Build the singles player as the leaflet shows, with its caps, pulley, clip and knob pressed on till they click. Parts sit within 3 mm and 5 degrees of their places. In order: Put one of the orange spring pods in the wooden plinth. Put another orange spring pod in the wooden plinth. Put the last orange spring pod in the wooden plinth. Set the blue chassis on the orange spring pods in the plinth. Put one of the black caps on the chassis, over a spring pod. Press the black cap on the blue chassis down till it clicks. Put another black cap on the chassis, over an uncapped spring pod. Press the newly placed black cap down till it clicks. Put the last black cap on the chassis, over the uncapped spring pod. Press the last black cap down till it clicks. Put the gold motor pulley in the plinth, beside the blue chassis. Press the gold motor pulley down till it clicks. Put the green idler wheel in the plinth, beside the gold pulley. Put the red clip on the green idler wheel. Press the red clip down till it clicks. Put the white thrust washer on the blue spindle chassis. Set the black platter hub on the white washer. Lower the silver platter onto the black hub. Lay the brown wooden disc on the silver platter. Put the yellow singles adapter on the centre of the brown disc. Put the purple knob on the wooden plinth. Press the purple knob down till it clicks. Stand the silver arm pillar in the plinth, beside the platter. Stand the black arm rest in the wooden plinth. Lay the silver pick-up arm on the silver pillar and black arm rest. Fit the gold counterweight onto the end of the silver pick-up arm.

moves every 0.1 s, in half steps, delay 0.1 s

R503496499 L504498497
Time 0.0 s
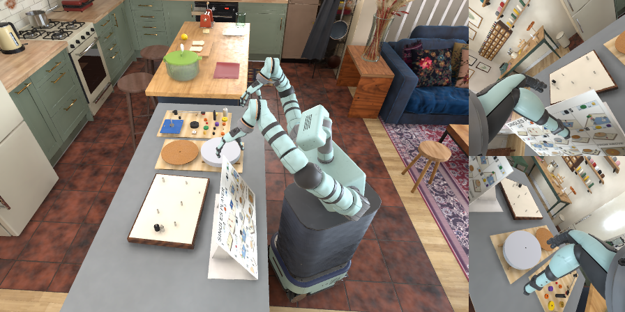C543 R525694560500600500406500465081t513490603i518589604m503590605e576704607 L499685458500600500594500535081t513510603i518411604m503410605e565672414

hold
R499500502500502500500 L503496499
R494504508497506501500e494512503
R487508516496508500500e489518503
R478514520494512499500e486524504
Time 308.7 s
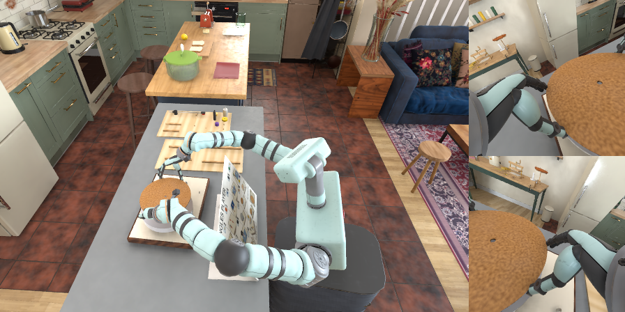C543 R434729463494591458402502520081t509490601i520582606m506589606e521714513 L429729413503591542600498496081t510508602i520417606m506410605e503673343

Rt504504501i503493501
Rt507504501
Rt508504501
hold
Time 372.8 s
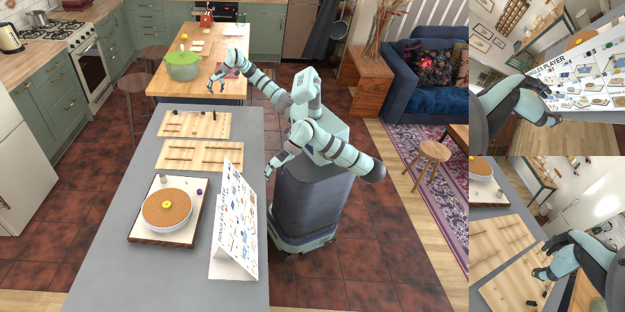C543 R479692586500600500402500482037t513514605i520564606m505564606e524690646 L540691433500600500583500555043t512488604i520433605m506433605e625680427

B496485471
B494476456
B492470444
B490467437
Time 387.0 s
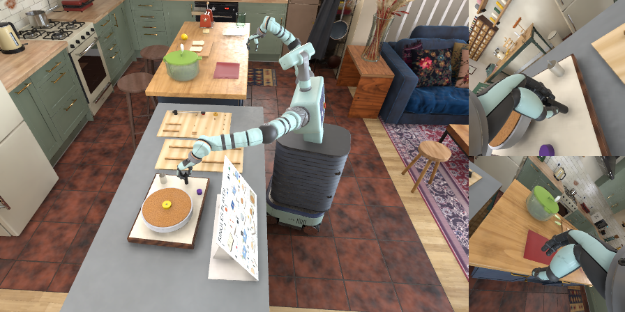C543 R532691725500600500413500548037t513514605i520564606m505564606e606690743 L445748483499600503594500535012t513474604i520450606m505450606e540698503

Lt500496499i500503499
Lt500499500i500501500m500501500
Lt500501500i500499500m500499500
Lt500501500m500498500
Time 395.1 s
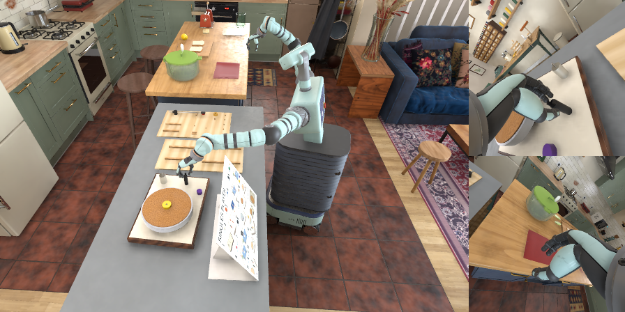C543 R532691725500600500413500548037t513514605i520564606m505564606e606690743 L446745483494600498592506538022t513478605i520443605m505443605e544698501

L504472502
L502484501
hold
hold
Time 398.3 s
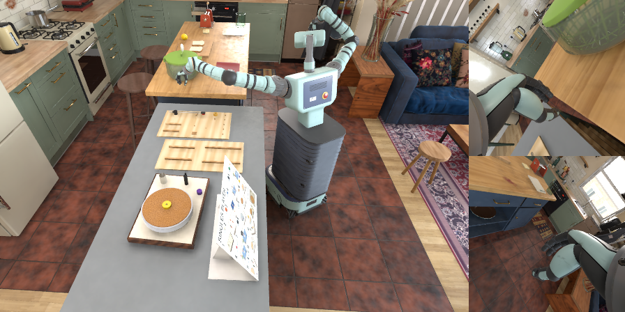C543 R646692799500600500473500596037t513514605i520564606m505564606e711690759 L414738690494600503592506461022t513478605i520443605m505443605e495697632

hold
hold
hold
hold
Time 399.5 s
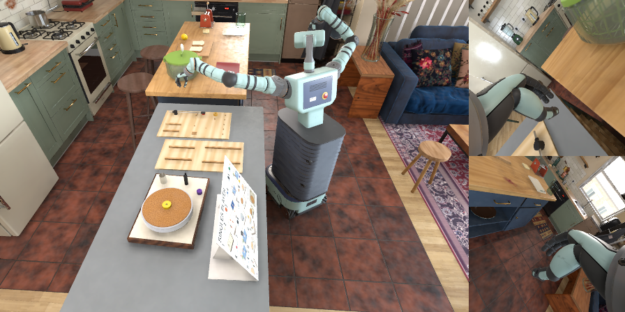C543 R645691799500600500473500596037t513514605i520564606m505564606e710690759 L414738682495600502599506484018t513475604i520445605m505445605e496697629

L509496462501462498500
L509496462501462498500
L509496462501464498500
L509496462499464497500
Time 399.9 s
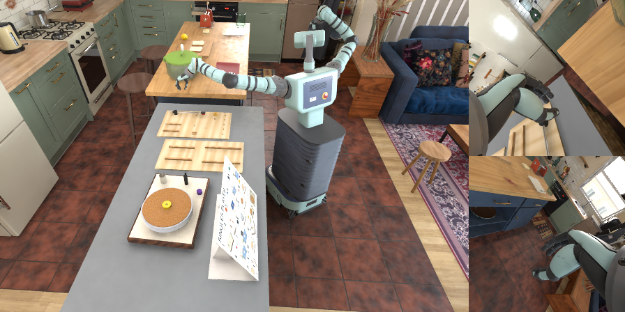C543 R645691799500600500473500596037t513514605i520564606m505564606e710690759 L416738674495600502599505513019t513477604i520444605m505445605e497697626

L509496462499462497500
L507496461500462500500
L507498461500462500500
L509498462499464497500
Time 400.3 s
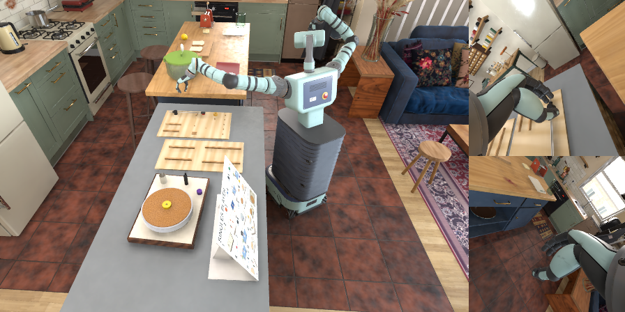C543 R645691799500600500473500596037t513514605i520564606m505564606e710690759 L417738665495600501591504541019t513477604i520444605m505445605e497698624

L509498462499464497500
L507500461500462500500
L506504463500462500500
L508508464499462497500
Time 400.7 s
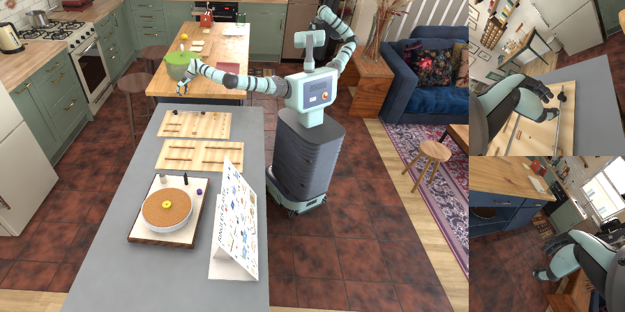C543 R645691799500600500473500596037t513514605i520564606m505564606e710690759 L418739657496600500576503565019t513477604i520444605m505445605e497698625

L508512464499464497500
L508516468501464498500
L507520470501462498500
L505522473500462500500
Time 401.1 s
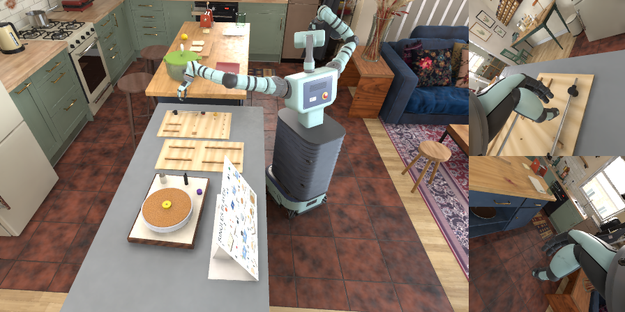C543 R645691799500600500473500596037t513514605i520564606m505564606e710690759 L420743650498600500554501584019t513477604i520444605m505445605e496698627

L505526478498464499500
L507530483501464498500e491500538
L504530488501464498500
L504524493500468500500
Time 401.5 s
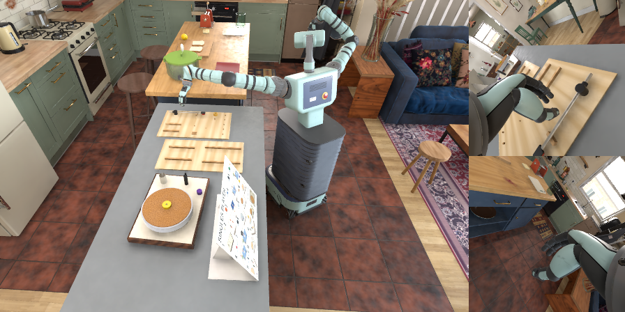C543 R645691799500600500473500596037t513514605i520564606m505564606e710690759 L420750645499600500528500596019t513477604i520444605m505445605e494699632

L505524496500472500500
L503520495500478500500
L504516497500484500500
L503512499500490500500
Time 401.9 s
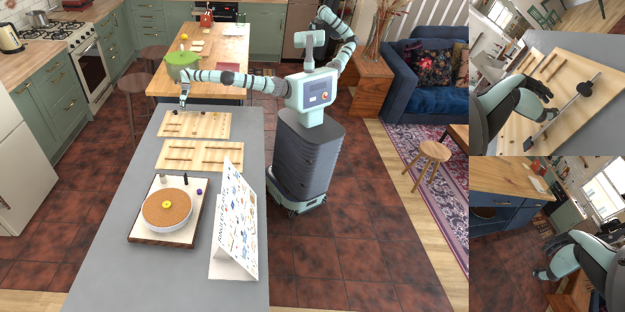C543 R645691799500600500473500596037t513514605i520564606m505564606e710690759 L420756644500600500508500600019t513477604i520444605m505445605e492701640

L504510497
L504506497
L503500499500500500500
L503498499
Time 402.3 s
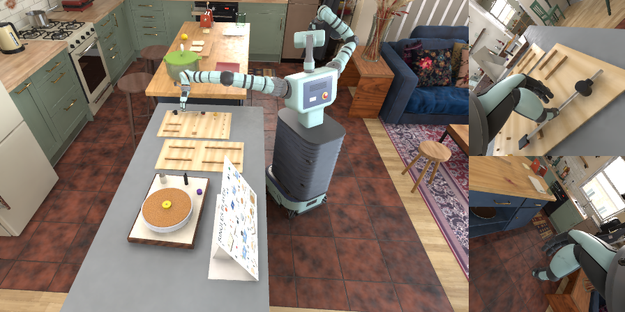C543 R645691799500600500473500596037t513514605i520564606m505564606e710690759 L420759644500600500505500600019t513477604i520444605m505445605e492703642

hold
hold
hold
L503502499
L504510500
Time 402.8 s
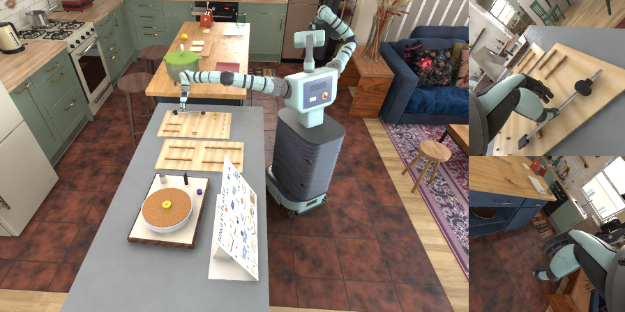C543 R645691799500600500473500596037t513514605i520564606m505564606e710690759 L420759644500600500505500600019t513477604i520444605m505445605e492703643

L504518500
L503522499
L503516499
L503508499t500498500i500502500m500503500
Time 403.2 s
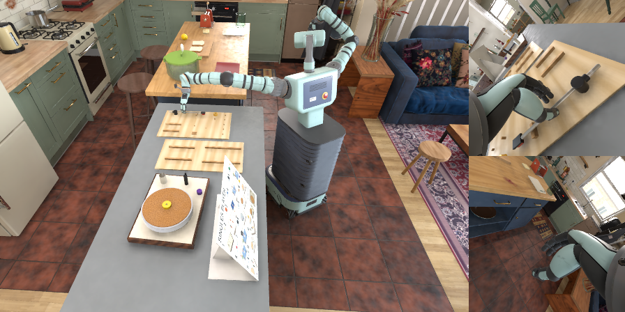C543 R645691799500600500473500596037t513514605i520564606m505564606e710690759 L421762645500600500505500600019t513477604i520444605m505445605e491705643

L503502499t500496500i500504500m500505500
Lt500496500i500504500m500505500
Lt500496500i500504500m500505500
Lt500496500i500505500m500505500
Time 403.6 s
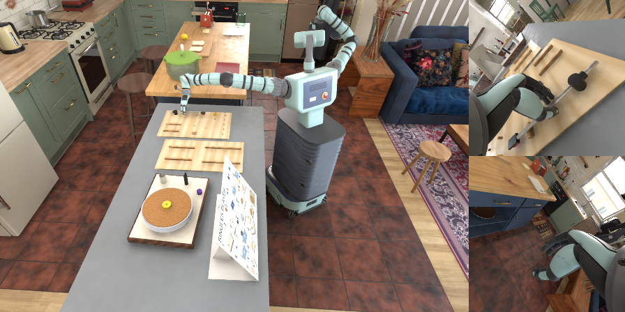C543 R645691799500600500473500596037t513514605i520564606m505564606e710690759 L420765645500600500505500600013t513474604i520448605m505449605e491705644

Lt500496500i500505500m500505500
Lt500496500i500505500m500505500
Lt500501500i500505500m500500499
Lt500498500i500502500m500502499
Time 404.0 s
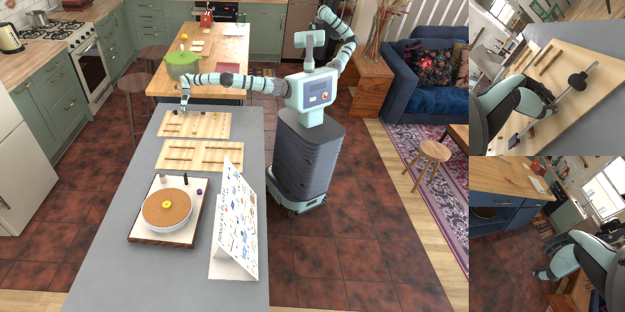C543 R645691799500600500473500596037t513514605i520564606m505564606e710690759 L420765645500600500505500600005t513471605i520453606m505454606e491705644

Lt500493498i500502499m500504498
Lt501492498
Lt501492498i499502499m500504499
Li499503499
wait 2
L504494497
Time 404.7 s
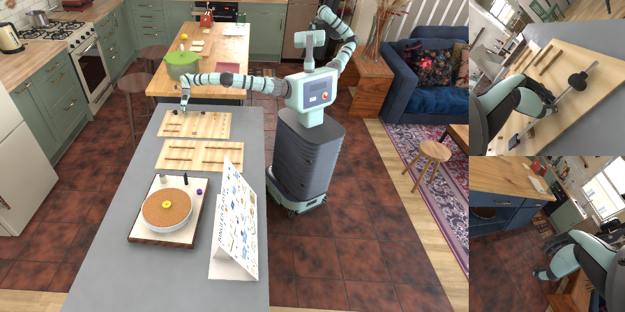C543 R645691799500600500473500596037t513514605i520564606m505564606e710690759 L420765645500600500505500600004t513471605i520454606m506454606e491705644

L504490497
L503480499
L503468499
L504448497500504500500
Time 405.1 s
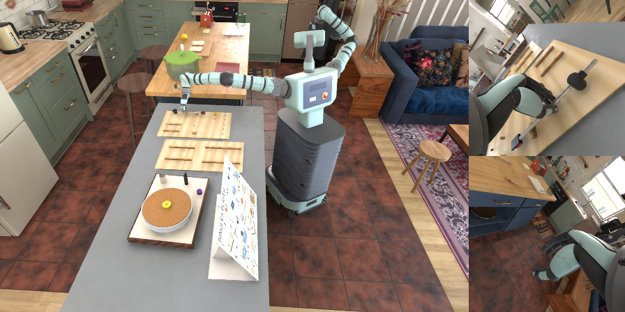C543 R645691799500600500473500596037t513514605i520564606m505564606e710690759 L420762645500600500505500600004t513471605i520454606m506454606e491704643

L504430497500508500500
L501414503500518500500
L500408513500530500500
L498418533500534500500
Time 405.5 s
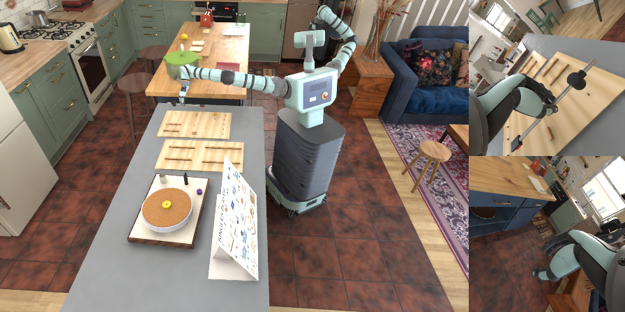C543 R645691799500600500473500596037t513514605i520564606m505564606e710690759 L420747645500600500516500599004t513471605i520454606m506454606e493700640

L496436554500534500500
L493458571500534500500
L491476579500534500500
L493488571500530500500
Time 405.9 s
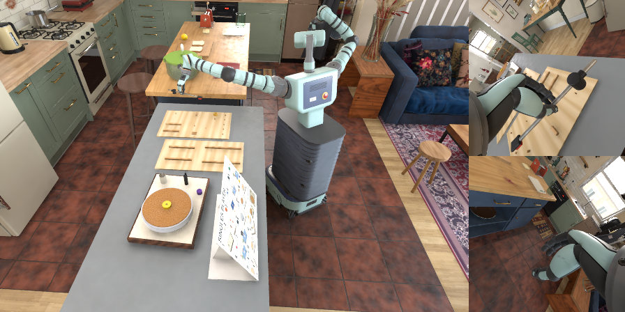C543 R645691799500600500473500596037t513514605i520564606m505564606e710690759 L418735658500600500541500591004t513471605i520454606m506454606e494696642

L496494559499524502500
L496496541501516503500e500496534
L499496527502512501500
L502494513
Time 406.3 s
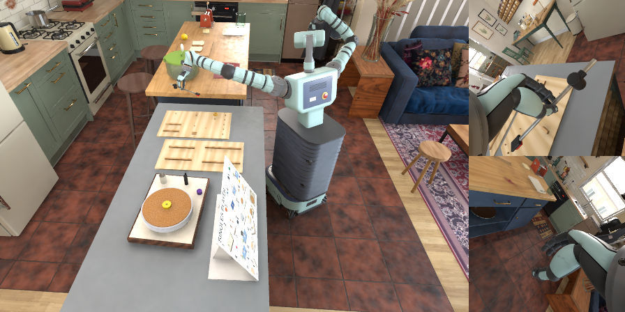C543 R645692799500600500473500596037t513514605i520564606m505564606e710690759 L416735670500600500555500584004t513471605i520454606m506454606e494695649

hold
hold
B500500501
L503496499 B498503509
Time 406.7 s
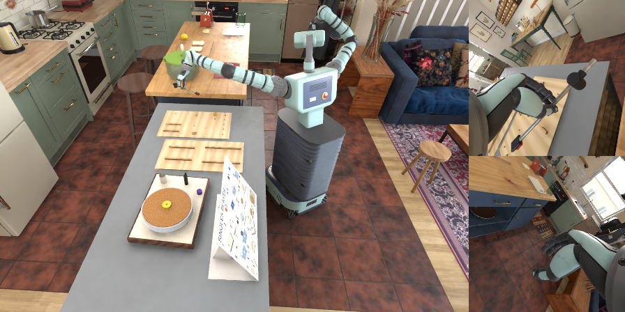C543 R645691799500600500473500596037t513514605i520564606m505564606e710690759 L416734671500600500556500583004t513471605i520454606m506454606e494695650

B496508523
B493514539
B490518552
B487521561
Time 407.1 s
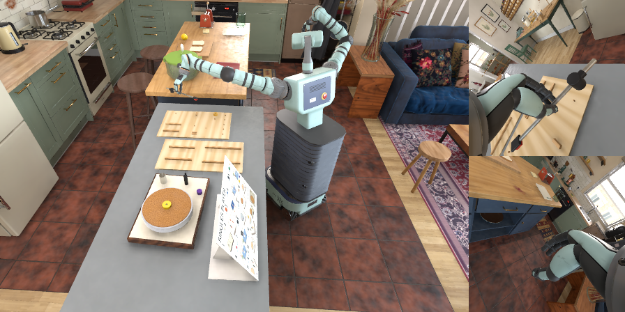C543 R630692796500600500464500593037t513514605i520564606m505564606e701690761 L413734649500600500549500587004t513471605i520454606m506454606e492695637

B486523565
B487522565
B488520561
B490518552
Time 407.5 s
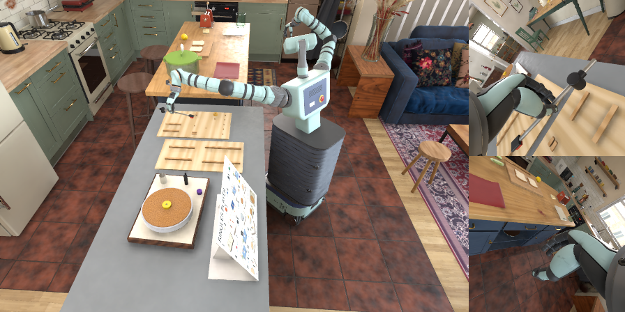C543 R595691782501600500447500585037t513514605i520564606m505564606e673690763 L412735595500600501531500595004t513471605i520454606m506454606e492695601

B493514539
B496508523
B498504511
B499505514
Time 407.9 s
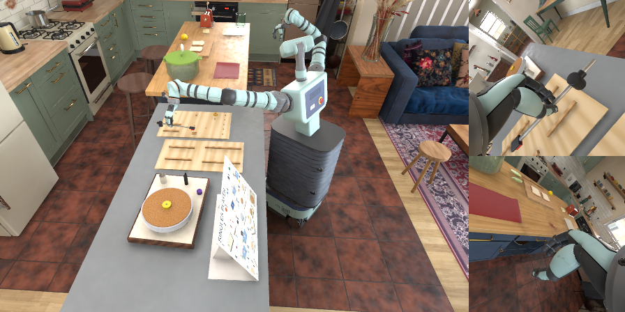C543 R578691773501600500438500579037t513514605i520564606m505564606e655690761 L415735568500600501521499598004t513471605i520454606m506454606e495695579

B499511528
B498517543
B497522555
B496525563
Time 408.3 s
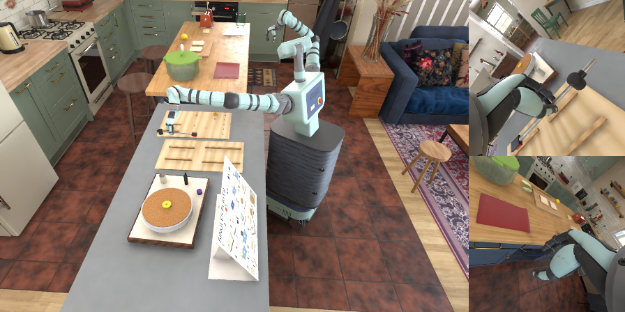C543 R562692765500600500431500572037t513514605i520564606m505564606e641690760 L420734544500600500511500599004t513471605i520454606m506454606e497695565

B496526566
L506494501 B497525564
B497523558
B497519547
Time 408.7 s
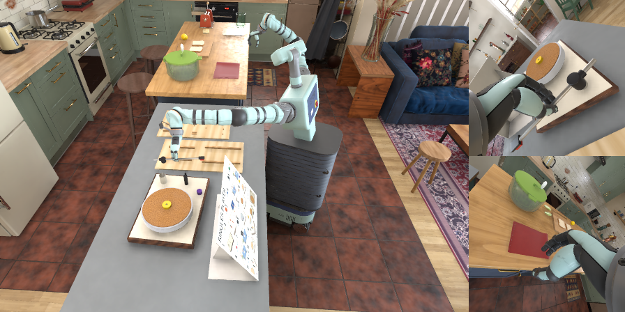C543 R531691739500600500418500557037t513514605i520564606m505564606e610690751 L435735495500600500491500600004t513471605i520454606m506454606e507695532

B498513533
B499506517
hold
hold
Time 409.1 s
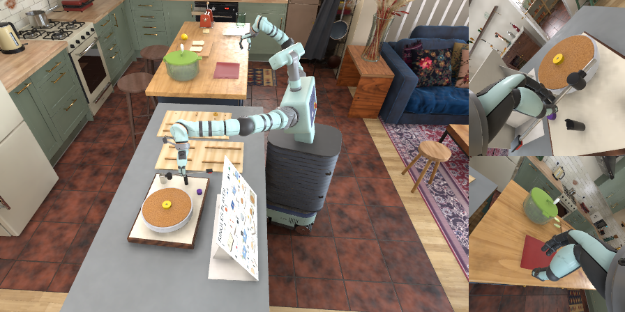C543 R520691726500600501413500550037t513514605i520564606m505564606e594690744 L445735475500600501482499598004t513471605i520454606m506454606e515695515

hold
hold
hold
hold
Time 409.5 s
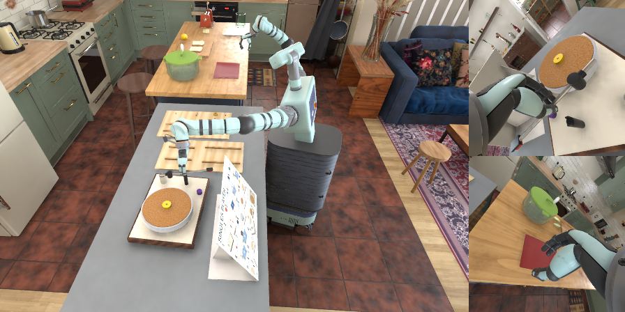C543 R520692728500600500413500550037t513514605i520564606m505564606e594690744 L445734477500600500483500598004t513471605i520454606m506454606e515695516

hold
hold
L496496507500504500500
L487496511500510500500
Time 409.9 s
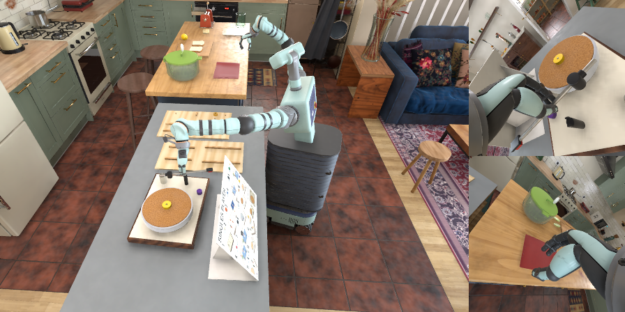C543 R520691728500600500413500550037t513514605i520564606m505564606e594690744 L445734477500600500483500599004t513471605i520454606m506454606e515695516

L479496518500516500500
L469496524500522500500
L465496527499524502500
L465496527499524502500
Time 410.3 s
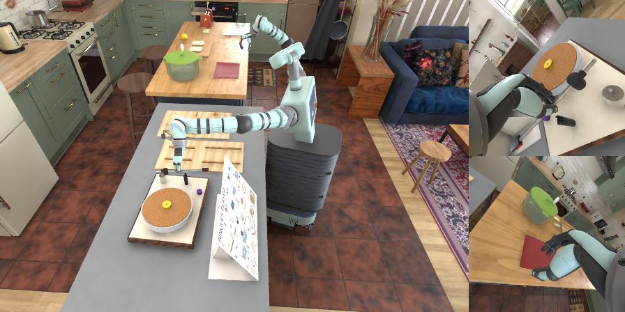C543 R520691728500600500413500550037t513514605i520564606m505564606e594690744 L438735481500600500497500600004t513471605i520454606m506454606e512696518

L473498520500520500500
L481502515500516500500
L489506508
L498510504
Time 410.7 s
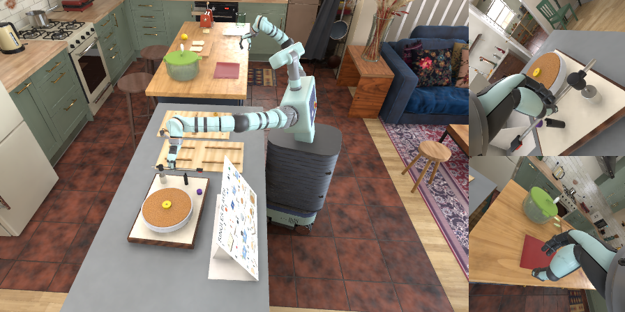C543 R520692728500600500413500550037t513514605i520564606m505564606e594690744 L432735485500600500511500599004t513471605i520454606m506454606e509697522

L504506502
hold
hold
hold
hold
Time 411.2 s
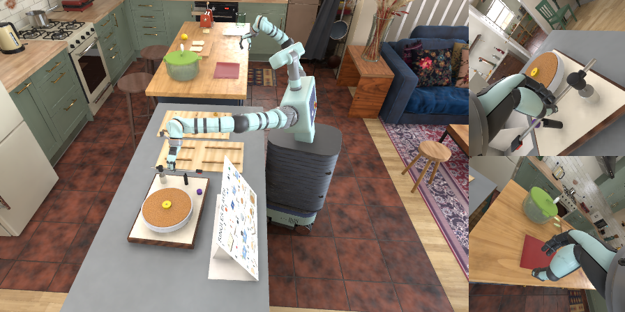C543 R520691728500600500413500550037t513514605i520564606m505564606e594690744 L432737485500600500511500599004t513471605i520454606m506454606e509698522

L504496500
L504496500500502500500
hold
L504496500
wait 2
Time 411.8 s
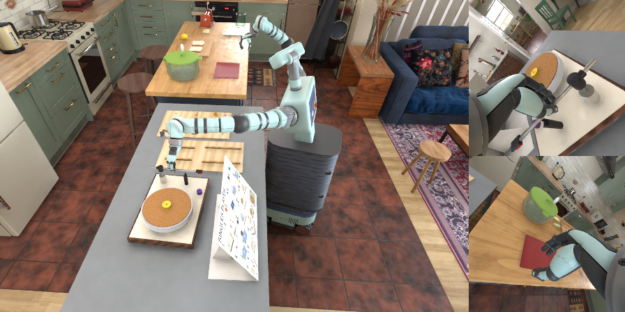C543 R520691728500600500413500550037t513514605i520564606m505564606e594690744 L432737485500600500511500599004t513471605i520454606m506454606e509698521

L504500502
L504504502498502499500
L504506500
L504508500499502497500
L504508500497502496500
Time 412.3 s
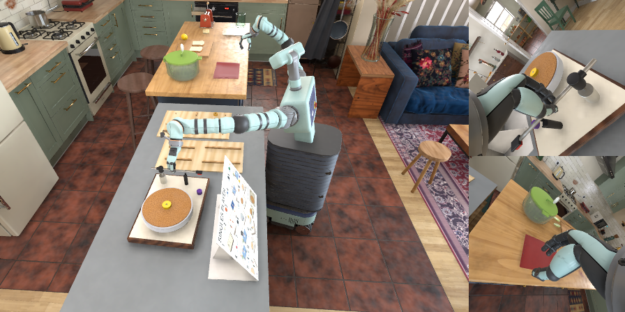C543 R520691728500600500413500550037t513514605i520564606m505564606e594690744 L432739485501600499512501599004t513471605i520454606m506454606e509698521

L504506500497504496500
L504506502
L504506500
L504502500
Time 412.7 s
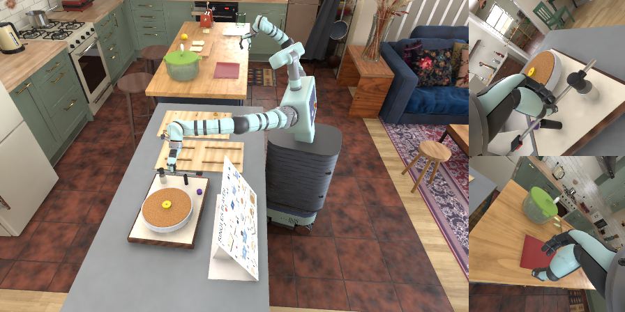C543 R520692728500600500413500550037t513514605i520564606m505564606e594690744 L432741484503600498514502599004t513471605i520454606m506454606e509699521

hold
hold
L504492502
L502488501501500498500
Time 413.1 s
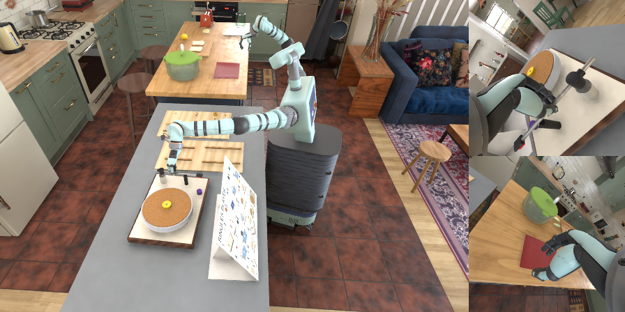C543 R520691728500600500413500550037t513514605i520564606m505564606e594690744 L432742484503600498514502599004t513471605i520454606m506454606e509699521

L500484500501498494500
L501486503501498489500
hold
L504496502499500497500
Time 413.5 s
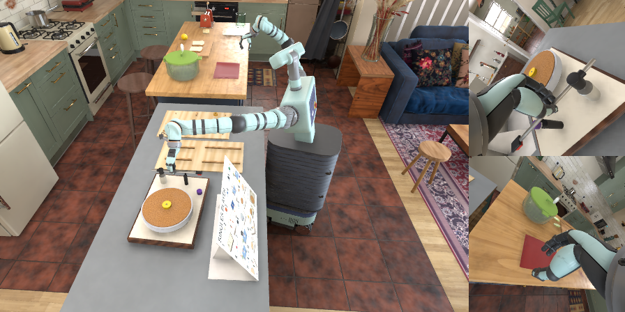C543 R520691728500600500413500550037t513514605i520564606m505564606e594690744 L432740484508600499514500599004t513471605i520454606m506454606e505701526

hold
hold
hold
hold
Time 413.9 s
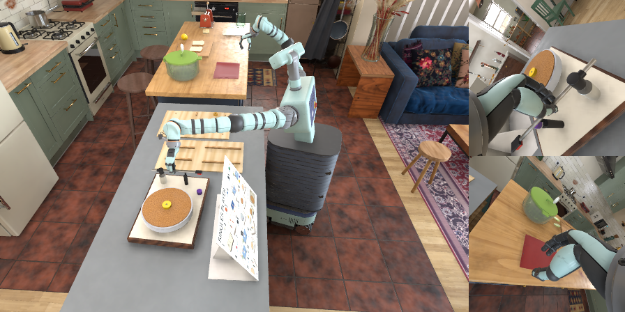C543 R520691728500600500413500550037t513514605i520564606m505564606e594690744 L431740484509600499514500599004t513471605i520454606m506454606e504702528

hold
L506496501503502506500
L509496500508504511500
L509500500
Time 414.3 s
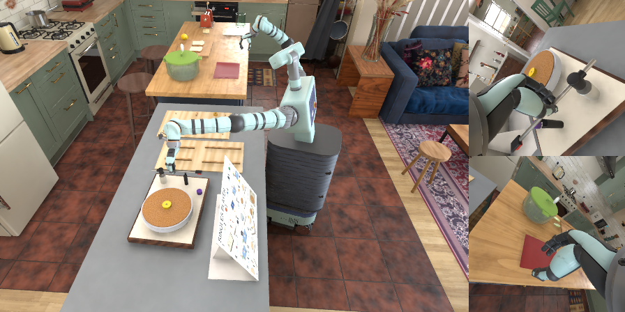C543 R520692728500600500413500550037t513514605i520564606m505564606e594690744 L431740484507600500514499599004t513471605i520454606m506454606e505701525

L506502501503500504500
L504506502
L504506502
hold
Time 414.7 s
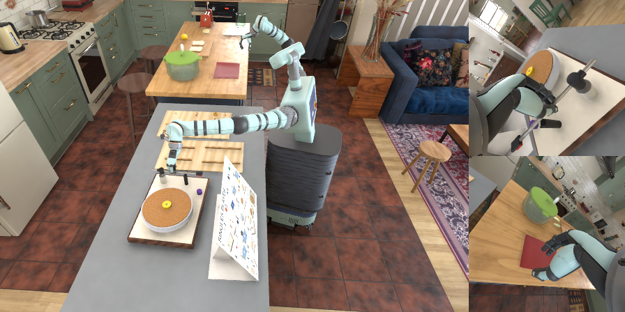C543 R520691728500600500413500550037t513514605i520564606m505564606e594690744 L432741484504600502515497599004t513471605i520454606m506454606e508700522

L504498500
hold
hold
hold
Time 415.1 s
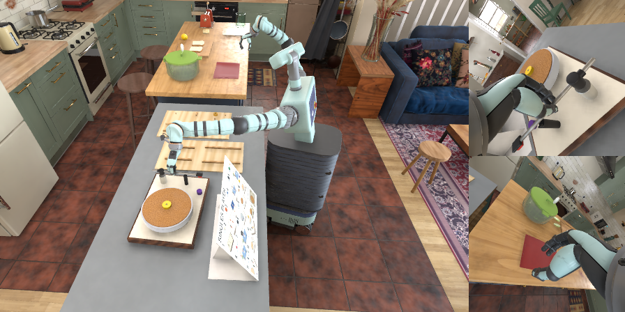C543 R520691728500600500413500550037t513514605i520564606m505564606e594690744 L432742484504600502515497599004t513471605i520454606m506454606e508700521

L504502502496500498500
L504508505494500499500t500494498i500502499
L503510504494500499500t500498500i500501500m500501500
L504506502495500497500t500501500i500499500m500499500
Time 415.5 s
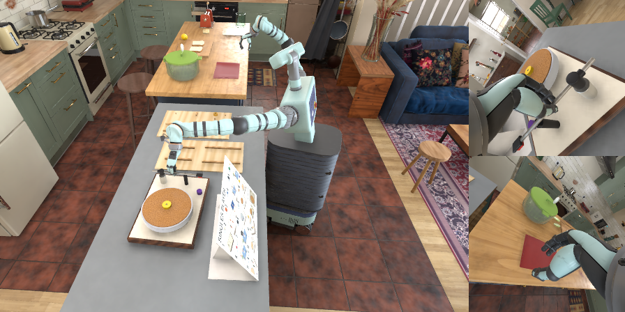C543 R520692728500600500413500550037t513514605i520564606m505564606e594690744 L432743485505600500515499599004t513471605i520454606m506454606e508700521

L504502502t500501500m500499500
Lt500502500i500498500m500498500
Lt500502500i500497500m500497500
L504494500t500505500i500494500m500493500
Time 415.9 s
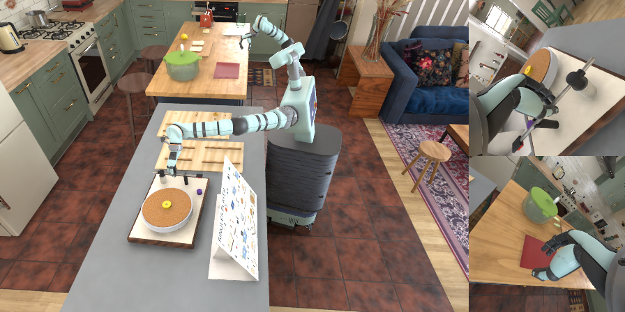C543 R520691728500600500413500550037t513514605i520564606m505564606e594690744 L432745485506600498515502599007t513472605i520452606m506453606e508701522

L504480500t500502500m500494499
L504466505499502502500i500497500
L508458523497512501500t500499499m499499499
L515456544494520499500t500500499i500499500m499499500e529464479
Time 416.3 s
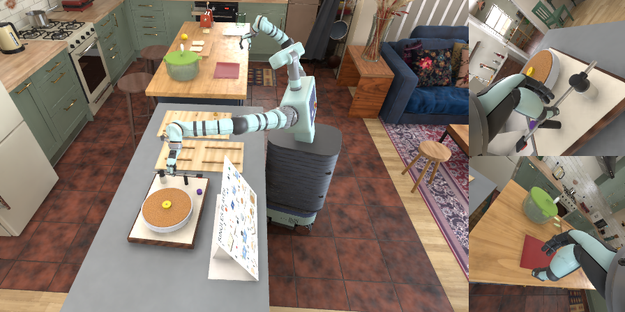C543 R520691728500600500413500550037t513514605i520564606m505564606e594690744 L432741485506600497516502599016t513476605i520447606m506446606e508700522

L522470569493528496500t500506500i500493500m500494500e537466474
L526488591493534496500t500511500i500489500m500490500
L527496601493536496500
L527496601493536496500
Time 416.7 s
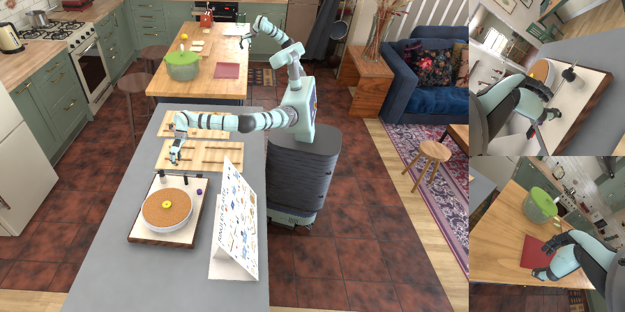C543 R520691728500600500413500550037t513514605i520564606m505564606e594690744 L435736499506599490536507593027t513480605i520441606m505441605e517693515

L527498601493536496500m500498500
L529498602491536495500
L529498602491536495500
L527498601493536496500
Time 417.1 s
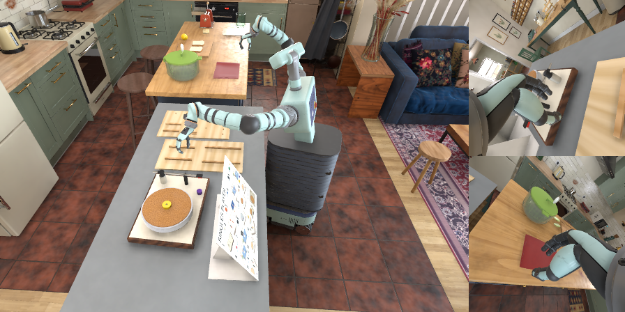C543 R520692728500600500413500550037t513514605i520564606m505564606e594690744 L440736518504598483557512581037t513486604i520436606m505436605e521691512

L527498601494536494500e487484520
L527498601492536494500e483480527
L529498602491536495500
L529500602493536496500
